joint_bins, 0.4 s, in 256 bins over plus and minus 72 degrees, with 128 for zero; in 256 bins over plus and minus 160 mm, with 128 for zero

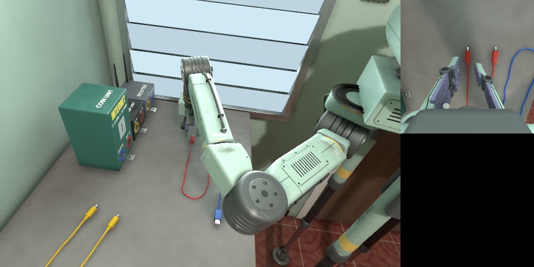R joints -68 89 74 121 -101 -95 20, 638 19 64, 5 -17 -98, -96 -27 0, 30. Torso joints 591. Base. Camera 416 606 597, 24 -72 -65, -92 -38 8

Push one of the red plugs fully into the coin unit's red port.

128 127 129 128 129 129 128 64 128 128 128 128
